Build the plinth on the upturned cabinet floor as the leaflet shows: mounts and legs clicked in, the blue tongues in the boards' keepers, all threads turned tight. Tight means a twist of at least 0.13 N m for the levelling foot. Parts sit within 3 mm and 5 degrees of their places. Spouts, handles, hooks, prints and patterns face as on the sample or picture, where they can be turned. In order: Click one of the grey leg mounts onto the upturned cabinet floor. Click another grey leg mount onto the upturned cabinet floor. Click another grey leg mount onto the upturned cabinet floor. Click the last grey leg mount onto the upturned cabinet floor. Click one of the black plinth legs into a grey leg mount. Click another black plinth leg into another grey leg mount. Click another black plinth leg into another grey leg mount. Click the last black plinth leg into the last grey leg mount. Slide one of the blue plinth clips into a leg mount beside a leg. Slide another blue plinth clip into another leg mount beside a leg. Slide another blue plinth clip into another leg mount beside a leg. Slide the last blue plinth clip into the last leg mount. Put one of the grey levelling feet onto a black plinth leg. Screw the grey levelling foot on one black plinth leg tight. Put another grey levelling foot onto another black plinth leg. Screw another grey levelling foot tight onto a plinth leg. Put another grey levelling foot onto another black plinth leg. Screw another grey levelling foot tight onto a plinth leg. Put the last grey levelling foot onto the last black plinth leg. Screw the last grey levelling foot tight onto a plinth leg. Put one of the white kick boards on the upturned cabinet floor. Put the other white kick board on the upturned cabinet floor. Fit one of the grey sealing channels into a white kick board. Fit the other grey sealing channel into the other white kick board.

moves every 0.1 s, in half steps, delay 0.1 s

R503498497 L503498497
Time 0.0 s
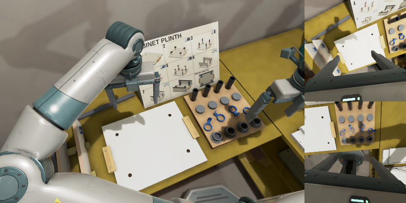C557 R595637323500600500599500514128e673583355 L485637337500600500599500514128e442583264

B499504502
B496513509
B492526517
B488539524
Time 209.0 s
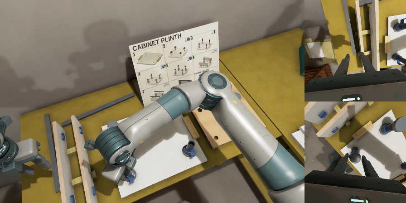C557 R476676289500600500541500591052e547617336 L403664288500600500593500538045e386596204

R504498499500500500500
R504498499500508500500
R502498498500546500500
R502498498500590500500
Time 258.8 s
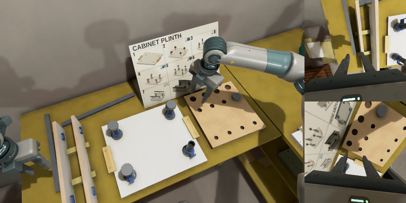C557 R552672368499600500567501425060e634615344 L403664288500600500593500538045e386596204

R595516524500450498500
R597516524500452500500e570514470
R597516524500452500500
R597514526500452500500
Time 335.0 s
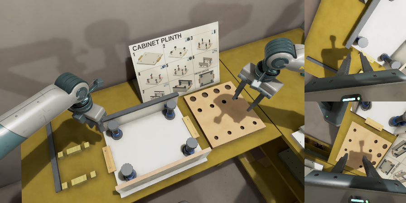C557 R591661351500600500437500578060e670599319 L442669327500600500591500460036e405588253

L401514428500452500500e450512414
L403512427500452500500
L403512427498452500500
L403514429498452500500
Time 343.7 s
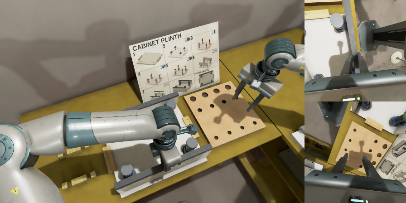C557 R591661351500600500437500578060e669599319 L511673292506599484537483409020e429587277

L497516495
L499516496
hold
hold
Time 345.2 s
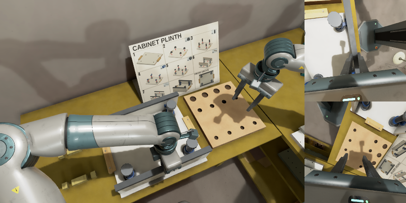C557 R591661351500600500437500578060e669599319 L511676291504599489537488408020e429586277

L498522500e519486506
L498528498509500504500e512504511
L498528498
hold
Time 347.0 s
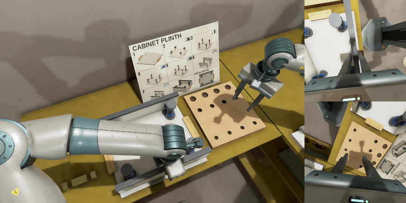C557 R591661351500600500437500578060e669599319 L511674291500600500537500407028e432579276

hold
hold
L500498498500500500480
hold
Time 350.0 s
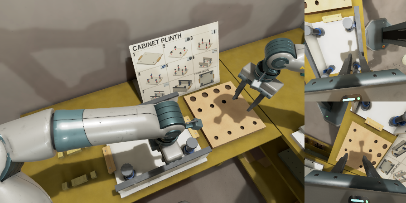C557 R591661351500600500437500578060e669599319 L508659301500600500537500407043e430575271

L452452611e498512508
L455460599
L464468576
L474478554
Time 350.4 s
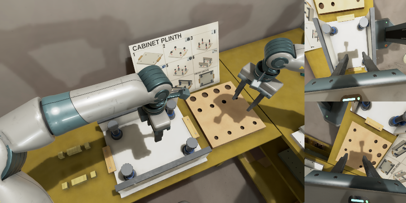C557 R591661351500600500437500578060e669599319 L500651320500600499537499407056e430577272

L486488530
L493494513
hold
hold
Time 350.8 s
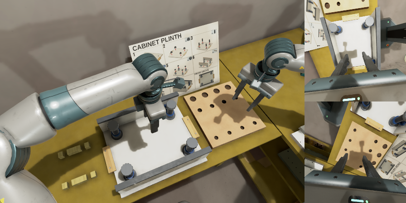C557 R591661351500600500437500578060e669599319 L498649324500600500537500407056e430577273

hold
hold
hold
hold
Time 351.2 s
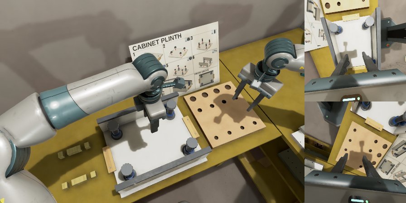C557 R591661351500600500437500578060e669599319 L498649324500600500537500407056e430577273

hold
hold
hold
hold
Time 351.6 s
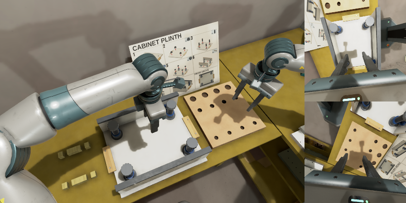C557 R591661351500600500437500578060e669599319 L498649324500600500537500407056e430577273

done
